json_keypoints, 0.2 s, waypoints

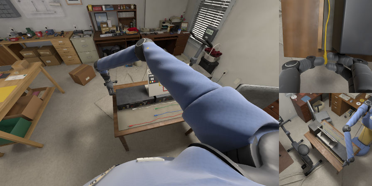R 872 110 40, 0 -7 -100, -100 0 0, 3, tips 0 -14 157, 15 12 159, -15 12 160. Base. Camera 136 -19 813, 65 -15 -75, -23 -97 0
{"arm": {"points": [873.0, 119.2, 159.6, 884.2, 110.4, 39.8, 860.8, 110.4, 39.9], "thumb": [0.0, -13.7, 157.4], "index": [15.2, 12.5, 159.4], "middle": [-15.2, 12.0, 160.3]}, "base": [0.0, 0.0, 0.000]}

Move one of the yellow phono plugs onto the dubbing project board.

{"arm": {"points": [873.6, 120.0, 208.6, 882.6, 111.2, 88.9, 862.6, 111.2, 89.0], "thumb": [0.0, -4.3, 152.1], "index": [15.2, 3.7, 154.5], "middle": [-15.2, 1.1, 154.2]}, "base": [0.2, 0.5, -0.001]}
